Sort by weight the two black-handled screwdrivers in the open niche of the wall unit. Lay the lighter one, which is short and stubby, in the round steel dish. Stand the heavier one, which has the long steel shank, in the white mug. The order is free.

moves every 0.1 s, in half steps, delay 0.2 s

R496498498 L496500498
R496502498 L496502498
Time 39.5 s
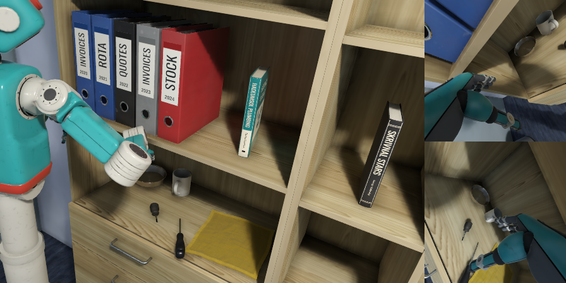C526 R459645488500600500518500598063t510492581i514569582m503570583r492570580l481569568e462601417 L398630501500600500482500402063t510508581i514431582m503430583r492430580l481431568e354626470

R496508498e497514501 L496508498e498506508
R497518497e496526498 L497518497e499518511
R497528497e498536499 L496528498e501530507
R496536498e497544501 L496538498e503538503
R498544499e496550500 L497546497e500544500
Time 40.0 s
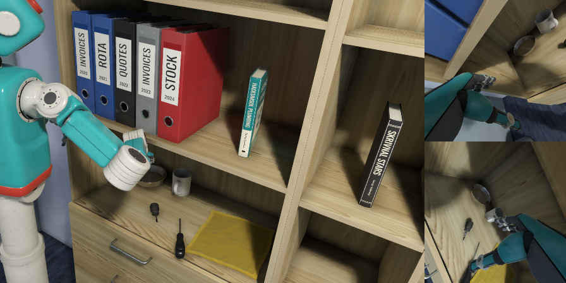C526 R459648488500600500518500598063t510492581i514569582m503570583r492570580l481569568e461604417 L398633501500600500482500402063t510508581i514431582m503430583r492430580l481431568e353628471

R496552498e495554502 L497552497e497546497
R496550498e495550502 L496550498e499544497
R496544498e497546501 L498544499e500542500
R499542497e497544501 L498542499e502540501
R499538497e500542500 L496538498e504540502
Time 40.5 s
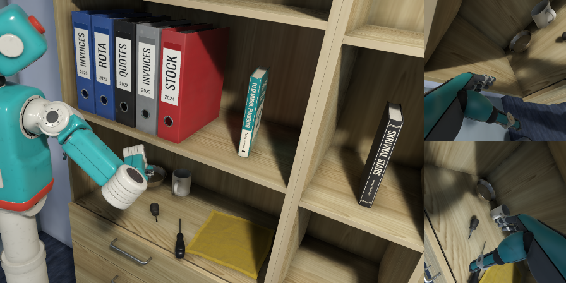C526 R458661488500600500518500598063t510492581i514569582m503570583r492570580l481569568e460617417 L398645501500600500482500402063t510508581i514431582m503430583r492430580l481431568e353640471

R496538498e500542500 L496540498e504542502
R496542498e499544502 L497542497e502542501
R496540498e499544502 L497540497e502542501
R496540498e499544502 L496542498e502542501
R497540497e499544502 L498540499e503542503
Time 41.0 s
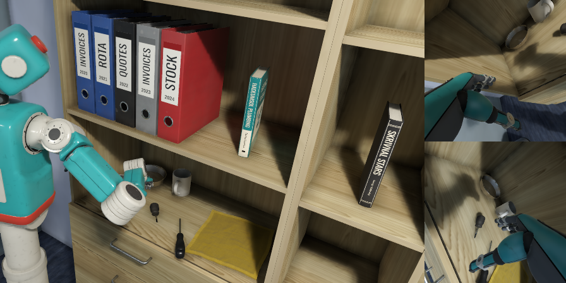C526 R459672488500600500518500598063t510492581i514569582m503570583r492570580l481569568e459629417 L398657501500600500482500402063t510508581i514431582m503430583r492430580l481431568e353651471

R499542497e499544502 L498542499e504542502
R498540499e499544502 L496538498e504542502
R496540498e499544502 L496540498e502542501
R496540498e499544502 L497540497e502542501
R497540497e499544502 L497542497e502542501
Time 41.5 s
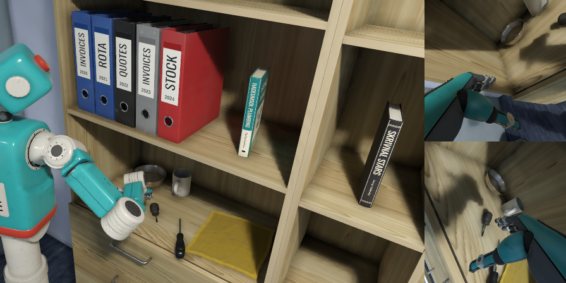C526 R459683488500600500518500598063t510492581i514569582m503570583r492570580l481569568e459641417 L398668501500600500482500402063t510508581i514431582m503430583r492430580l481431568e353662471

R499540497e499544502 L498542499e502542501
R498538499e499542502 L498540499e504542502
R496538498e499542502 L496538498e504542500
R496538498e499544502 L496538498e504542500
R496540498e497544501 L496540498e504544500
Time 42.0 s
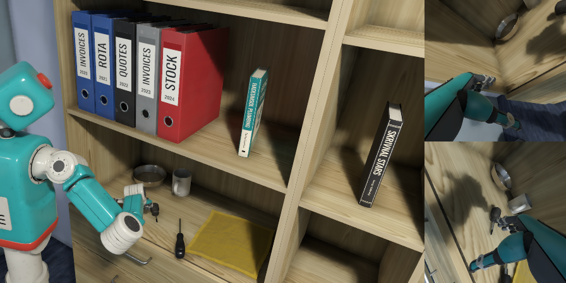C526 R459694488500600500518500598063t510492581i514569582m503570583r492570580l481569568e458652417 L398679501500600500482500402063t510508581i514431582m503430583r492430580l481431568e353673471

R496538498e499544502 L498538499e506544501
R498532499e500542500 L499532497e510542502
R499522497e500532500 L499522497e509530504
Re500518500 L496512498e504516502
L496502498
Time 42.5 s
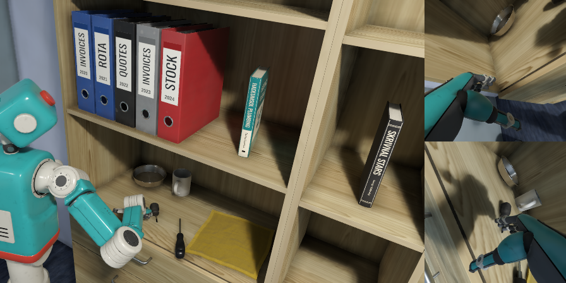C526 R459704488500600500518500598063t510492581i514569582m503570583r492570580l481569568e458664417 L398689501500600500482500402063t510508581i514431582m503430583r492430580l481431568e354685471

R496500498
hold
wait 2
R504498495500506500500t500505501i500495501m500495500r500495500l500497502
R513496491501514498500
R522492486499522497500i500496500m500495500r500495500l500497502
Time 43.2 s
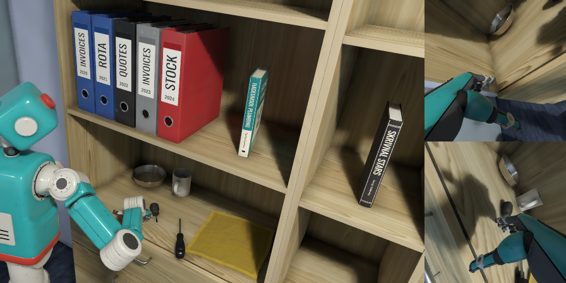C526 R458705488500600500518500598063t510492581i514569582m503570583r492570580l481569568e457666417 L398689501500600500482500402063t510508581i514431582m503430583r492430580l481431568e355687471

R530490483498528499500t500513501i500494501r500498500
R535490481498532499500t500501500i500500499m500499500
R536490479499536497500
R537490477497536497500i500502499
R536490479497536497500i500501500
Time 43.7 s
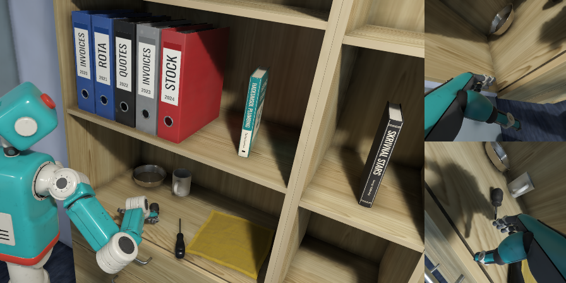C526 R465703484500600499538501592050t510503583i514562583m503564583r492564580l481565570e455667415 L398689501500600500482500402063t510508581i514431582m503430583r492430580l481431568e355687471

R538490480499536497500
R538488480499534497500
R538488480499534497500
R537490477499536497500
R537490477499536497500
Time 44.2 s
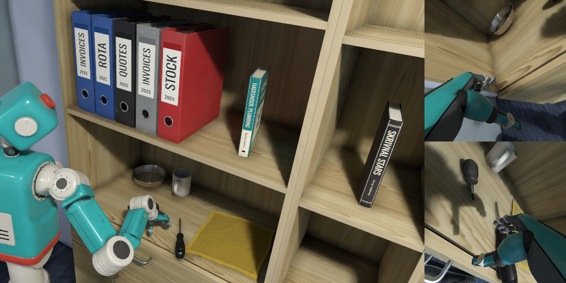C526 R476700479502600497566501575056t510498582i514564583m503564583r492564580l481565570e453669414 L398689501500600500482500402063t510508581i514431582m503430583r492430580l481431568e355687471

R536488479497534497500
R538488480497534497500
R538490480498534499500
R535490481498534499500
R533490482499532497500
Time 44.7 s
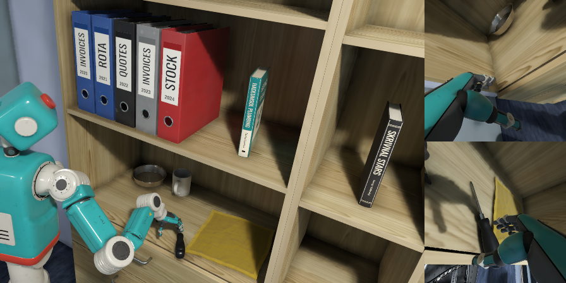C526 R487698474503600494586501550056t510498582i514564583m503564583r492564580l481565570e453670416 L398689501500600500482500402063t510508581i514431582m503430583r492430580l481431568e355687471

R525492485499526497500
R517494488499518497500
R508494493
R502496496
R498498499500500500500
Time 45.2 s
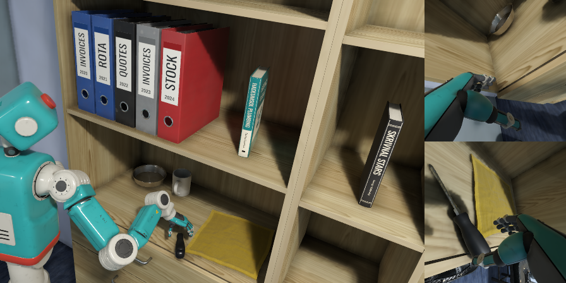C526 R495696470502600492596500527056t510498582i514564583m503564583r492564580l481565570e455671419 L398689501500600500482500402063t510508581i514431582m503430583r492430580l481431568e355687471

hold
R496500498
R497510497
R498524495
R496536494e493504497
R496544494500502500500e492506498
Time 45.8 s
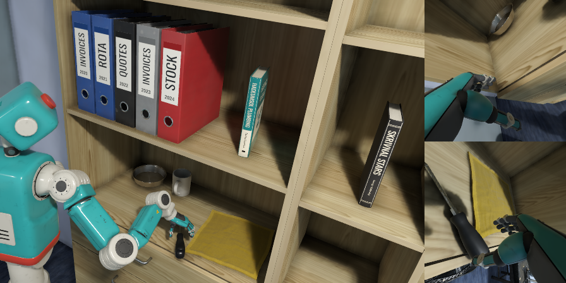C526 R495697470502600492597500526056t510498582i514564583m503564583r492564580l481565570e455671419 L398689501500600500482500402063t510508581i514431582m503430583r492430580l481431568e355687471

R498544495
R499538497t500505500i500493500m500494500r500494500l500495502
R499524497t500511500i500487500m500488500r500488500l500489502
R497514497i500488500m500488500r500488500
Rt500510500i500489500m500488500r500488500l500488500
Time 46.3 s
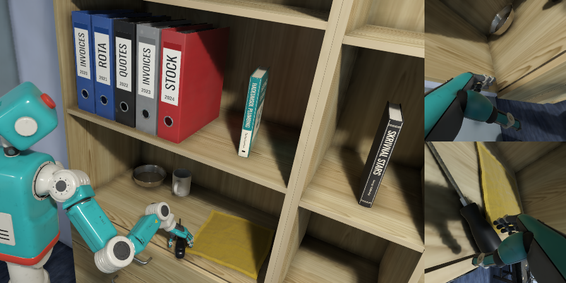C526 R495708469502600492597500525053t510499582i514562583m503563583r492563580l481564570e452673419 L398689501500600500482500402063t510508581i514431582m503430583r492430580l481431568e355687471

Rt500509500i500498500m500495500r500495500l500494500
Rt500499500m500497500r500494500l500494500
Rt500507498i500495499m500498499
Rt501517496i500490498m500496498r500497499
Rt502524493i500488497m500495498r500497499
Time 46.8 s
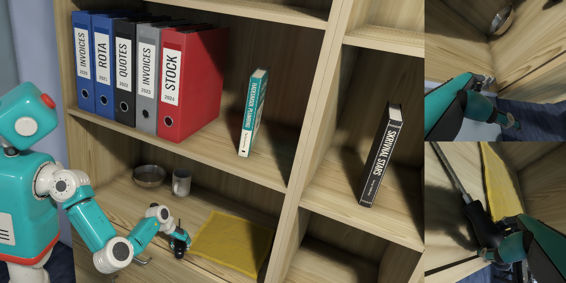C526 R495710469502600492597500525031t510509583i514551583m503550583r492548581l481548572e452673419 L398689501500600500482500402063t510508581i514431582m503430583r492430580l481431568e355687471

Rt501523494
R498498499t501524493i499487497m500492498l501497500
hold
hold
Rl500499500
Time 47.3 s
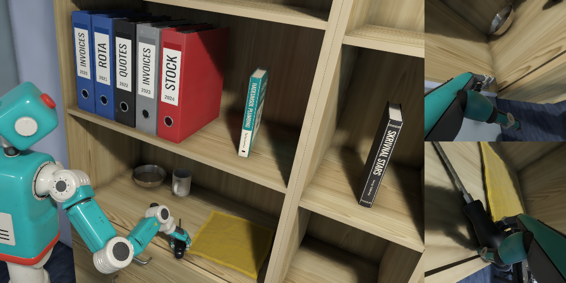C526 R495710469502600492597500525028t511511582i514549582m502549582r491547580l482545572e452673419 L398689501500600500482500402063t510508581i514431582m503430583r492430580l481431568e355687471

hold
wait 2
R495498496
Rt499524493m501493498r501497499
hold
R496496498
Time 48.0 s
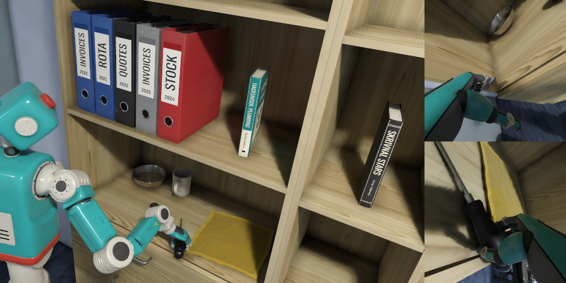C526 R495710469502600492597500525028t511511582i513549582m502549582r491547580l481545572e452673419 L398689501500600500482500402063t510508581i514431582m503430583r492430580l481431568e355687471

hold
R498496499
R498488499
R497476501500498500500
R499462506497496497500
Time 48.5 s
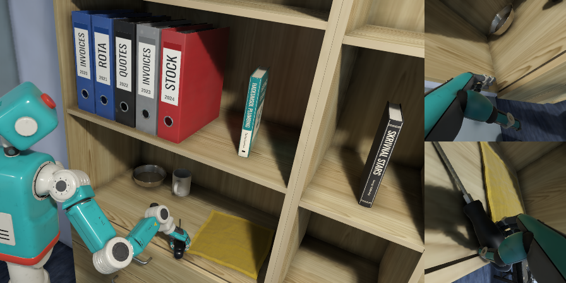C526 R495709468502600492597500525028t510511582i513549582m503549582r492547580l481545572e452673418 L398689501500600500482500402063t510508581i514431582m503430583r492430580l481431568e355687471

R502450514493494492500
R508440526489490486500
R511438534485484480500
R513438539482482476500
R512436541480480476500e545458536
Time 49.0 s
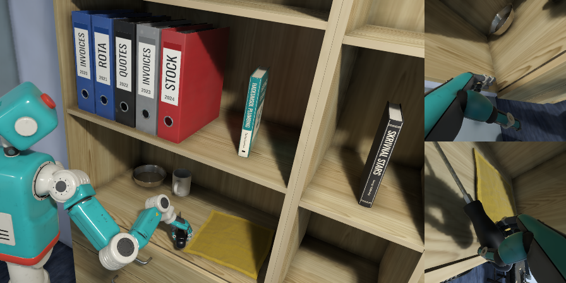C526 R496699472508599488595496530028t510511582i513549582m503549582r492547580l481545572e456670421 L398689501500600500482500402063t510508581i514431582m503430583r492430580l481431568e355687471

R510436544480480476500t498524492
R508440545480480476500
R507440547482480476500
R504442548482480476500
R501444549480482476500
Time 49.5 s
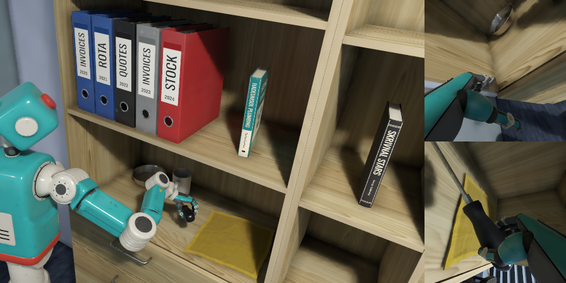C526 R501683483533591474586483548028t509510582i513549582m503549582r492547580l481545572e467660430 L398689501500600500482500402063t510508581i514431582m503430583r492430580l481431568e355687471

R501444549480482476500
R501444551480480476500t500524493i500488497
R497446554480480476500
R492450556482480476500
R489452557482480476500
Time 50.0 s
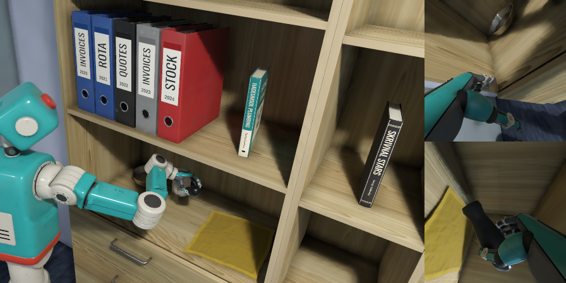C526 R503668497556576467571476566028t509510582i513549582m503549582r492547580l481545572e471652443 L398689501500600500482500402063t510508581i514431582m503430583r492430580l481431568e355687471

R488454559480480476500
R486454558480480476500
R485458557480480476500t501524493r500497500
R485462557480480476500
R482468558482480476500
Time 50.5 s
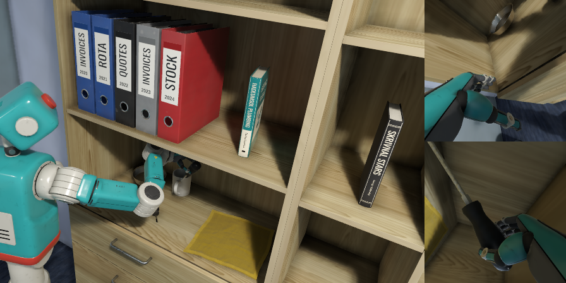C526 R501656513577555467552475582028t509510582i514549582m503549582r492547580l481545572e467654458 L398689501500600500482500402063t510508581i514431582m503430583r492430580l481431568e355687471

R480474557482480476500
R478482558480480476500
R476486557480480476500
R475488554482480476500
R476488551483482479500
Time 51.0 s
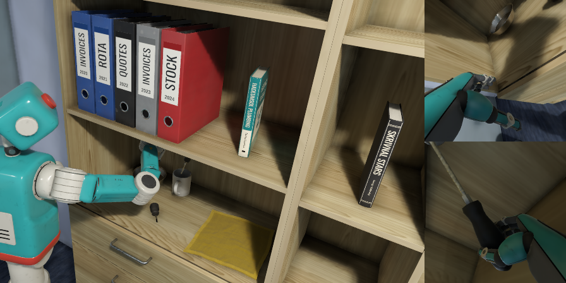C526 R498648529592531475532482593028t509510582i514549582m503549582r492547581l481545572e462652469 L398689501500600500482500402063t510508581i514431582m503430583r492430580l481431568e355687471

R481490540486486483500
R486492526491490487500
R490494511
hold
Rt502524493m500494499r500496499
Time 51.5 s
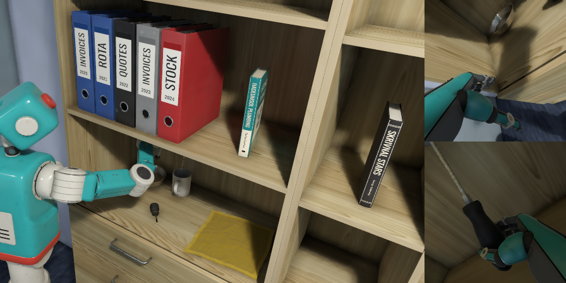C526 R493645542598511485516491598028t509510582i514549582m503549582r492547581l481545572e457651477 L398689501500600500482500402063t510508581i514431582m503430583r492430580l481431568e355687471

hold
hold
hold
hold
hold
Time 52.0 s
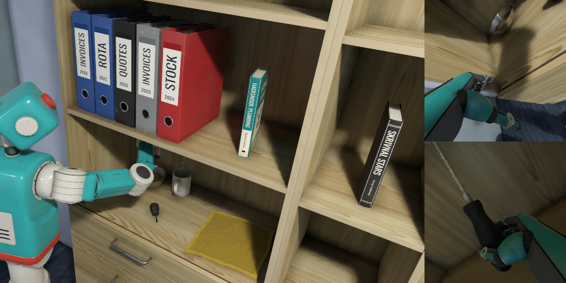C526 R493645542598511486515491598028t511510582i514549582m502548583r492546580l482545572e457651477 L398689501500600500482500402063t510508581i514431582m503430583r492430580l481431568e355687471

hold
R497508497t499524493
R496520498
R497532501
R498542504
R497550505
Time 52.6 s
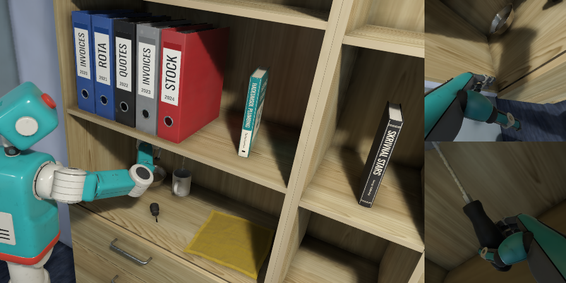C526 R493648543598511486515491598028t510510582i514549582m502548583r492547580l482545572e457652477 L398689501500600500482500402063t510508581i514431582m503430583r492430580l481431568e355687471

R496554505
R496554505502498501500
R496552505
R496548500505500503500
R495544497508500502500
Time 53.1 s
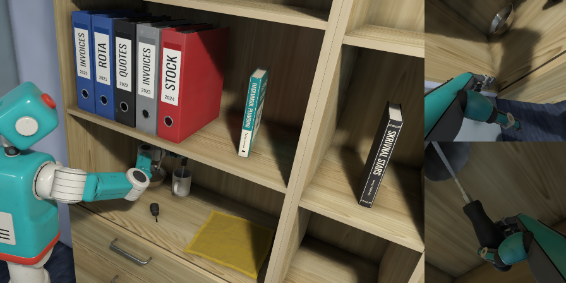C526 R493662545598511486515491599028t510510582i514549582m502548583r492547580l482545572e453656478 L398689501500600500482500402063t510508581i514431582m503430583r492430580l481431568e355687471

R496538494510500502500
R497530492513500501500
R499522488513500501500
R499516488510500502500
R499508488508500502500
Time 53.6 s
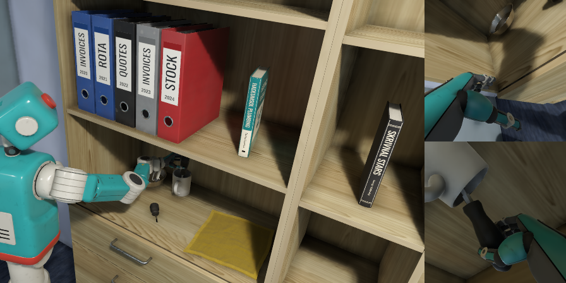C526 R493673545598514488515483597028t510510582i514549582m502548583r492547580l482545572e450660479 L398689501500600500482500402063t510508581i514431582m503430583r492430580l481431568e355687471

R498504490506500501500t499519496i500491499m501495499r500498499l499499500
Rt499506500i500497500m500498500r500499500l500499500
Rt500499500i500501500m500501500r500501500l500501500
Rt500497500i500503500m500503500r500503500l501504500
Rt499496500i500505500m500505500r500506500l501506500
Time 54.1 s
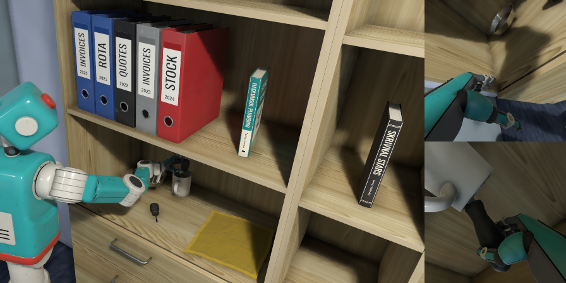C526 R493675543598515488515477596030t511509582i514549583m502549583r491547580l481544572e450662477 L398689501500600500482500402063t510508581i514431582m503430583r492430580l481431568e355687471

Rt499485499i500516500m500516500r500515500l500516499
Rt499485499i500512500m500514500r500515500l500515498
Rt499492499m500509499
Rt499500500l501505498
Rt500503501
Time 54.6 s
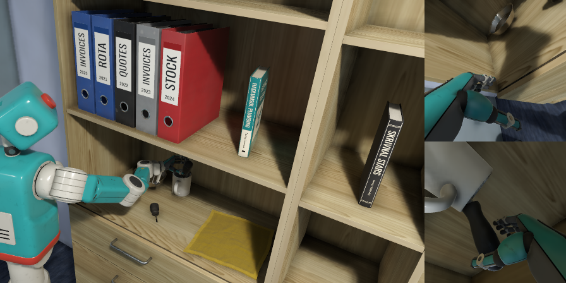C526 R493675543598515488515478596060t510494582i514564583m502564583r491562581l481561571e450662477 L398689501500600500482500402063t510508581i514431582m503430583r492430580l481431568e355687471

hold
hold
Rt500501500
hold
hold
R495496496
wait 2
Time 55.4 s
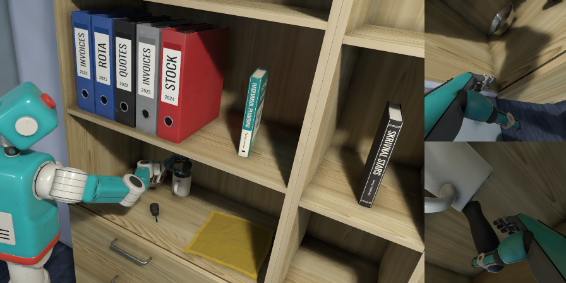C526 R493675543598515488515478596058t510497582i514564583m502565583r491565580l482565569e450662477 L398689501500600500482500402063t510508581i514431582m503430583r492430580l481431568e355687471

R486492496
R475488497
R461482499
R448480502502502501500
R444482498502504505500e490498508
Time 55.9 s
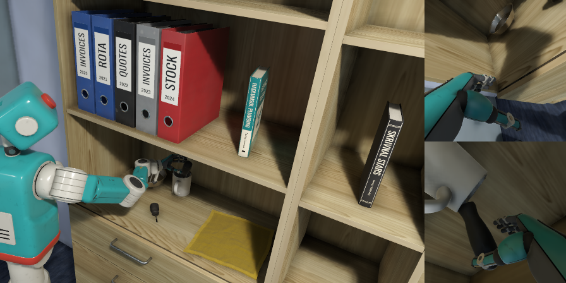C526 R490674543598515488515478596058t510497582i514564583m502565583r491565580l482565569e450662477 L398689501500600500482500402063t510508581i514431582m503430583r492430580l481431568e355687471

R447486491504508511500
R459492483507512519500
R471498478509516524500l500499500
R480502473508518526500t500507501i500497500m500498500
R482504472510518527500t500501500i500501500m500499500
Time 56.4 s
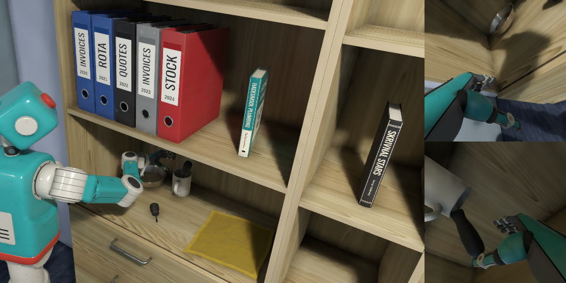C526 R478671542595526482524476594058t510497582i514564583m502565583r491565580l482565570e448663478 L398690501500600500482500402063t510508581i514431582m503430583r492430580l481431568e355687471

R484504473509518528500t500509501i500496501m500497500
R484504473511520529500t500498499i500501500m501500500l500499501
R485504471511520529500t500497499
R485504471509520528500m500501500
R485504471510520527500l500501500
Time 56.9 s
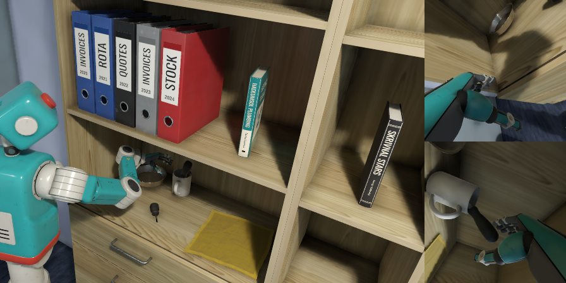C526 R474673535581551471546477586051t510502583i514563583m503563583r491565580l482564570e447665477 L398689501500600500482500402063t510508581i514431582m503430583r492430580l481431568e355687471

R485504471510518527500
R485504471509518528500
R485504471509520528500
R485506471511520529500
R486506469509518528500
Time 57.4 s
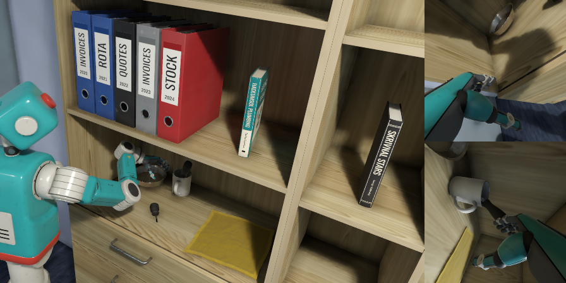C526 R470676528559572464565485575056t510498582i514564583m503564583r491565580l482564570e447666476 L398689501500600500482500402063t510508581i514431582m503430583r492430580l481431568e355687471

R487504472510518527500
R486504474509518524500e487512499
R488502479507514519500e474518503
R492502485505510513500e467520505
R495500491503504508500e476510504
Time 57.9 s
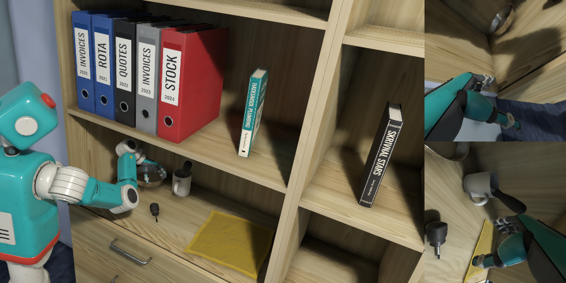C526 R466678521533587463579497562056t510498582i514564583m503564583r491565580l482564570e446669475 L398689501500600500482500402063t510508581i514431582m503430583r492430580l481431568e355687471

R496500494
R497498497500500500500
hold
R499500497 L498500499
R499510497e493512506 L496510498e501512503
R496524498e488530508 L497526497e502528501
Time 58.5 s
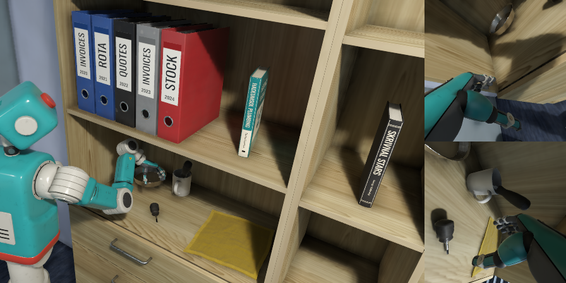C526 R466678520527589463581500559056t510498582i514564583m503564583r491565580l482564570e441672475 L398690501500600500482500402063t510508581i514431582m503430583r492430580l481431568e355687471

R496540498e485544508 L497540497e503540499
R496550498e485550504 L498550499e500546496
R497550497e487550505 L498550499e500546496
R497544497e486548507 L496546498e501544498
R499540497e487544509 L497540497e503544499
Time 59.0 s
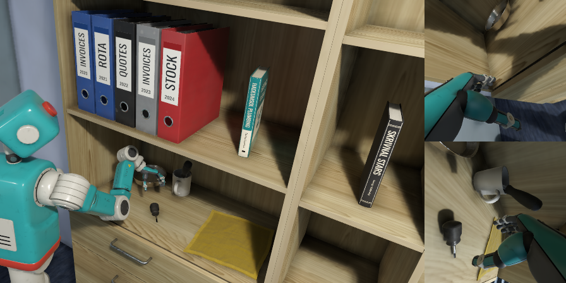C526 R466687520527589463581500559056t510498582i514564583m503564583r491565580l482564570e438681475 L398698501500600500482500402063t510508581i514431582m503430583r492430580l481431568e354694470

R498530499e488540512 L499530497e509540504
Re490526513 L498514499e510526507
R497500497
hold
hold
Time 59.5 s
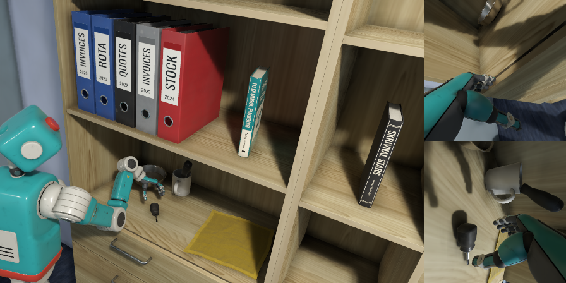C526 R466696520527589463580500559056t510498582i514564583m503564583r491565580l482564570e435692477 L398707501500600500482500402063t510508581i514431582m503430583r492430580l481431568e356705470

hold
R499512497t500497500i500503500m500503500r500503500l500503499
R502524496
R503536495498500499500 L499500497
R503546493
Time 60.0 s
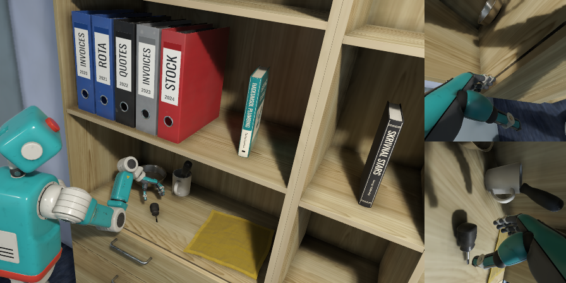C526 R466697519527589463580500559058t510497582i514565583m503564583r491565580l482565570e435693477 L398707501500600500482500402063t510508581i514431582m503430583r492430580l481431568e356705470

R502546492
R502538492t500506500i500496500m500494500r501495500l500497502
R501526494t500512500i500489500m500488500r501489500l500492503
R500514496t500512500i500490500m500488500r500489500l500491503
R499506497t500511500i500491499m500488500r500489500l500491502
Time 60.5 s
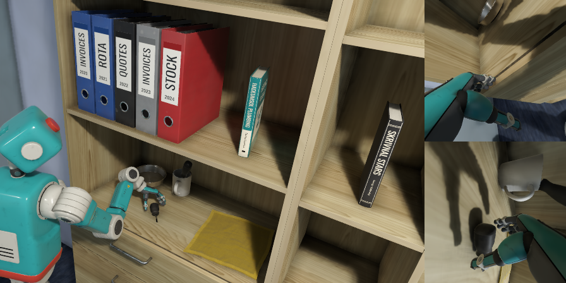C526 R467707518528589463580500559059t510497582i514566583m503565583r492566580l482566569e434697472 L398707501500600500482500402063t510508581i514431582m503430583r492430580l481431568e356705470

Rt500511500i500490500m500490500r500489500l500488501
Rt500506500i500491500m500495500r500495500l500495500
Rt501505499i500499499m500500499r500496500l500495500
Rt502516497i500496499m500498499
Rt502524493i500491498m500495498
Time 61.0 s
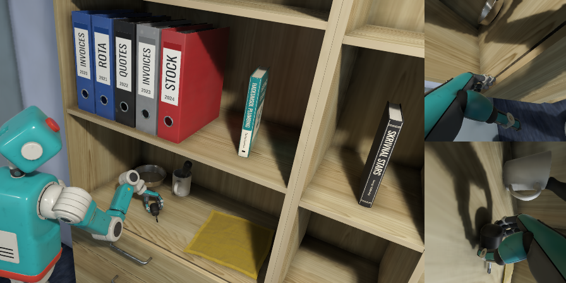C526 R467710518528589463580500559032t509509583i514552583m503550583r492549581l482550572e434697471 L398707501500600500482500402063t510508581i514431582m503430583r492430580l481431568e356705470

Rt502524493i500488498m500493498
Ri500486498m500491498r500495499l500499500
hold
Rt501522493m501491498
hold
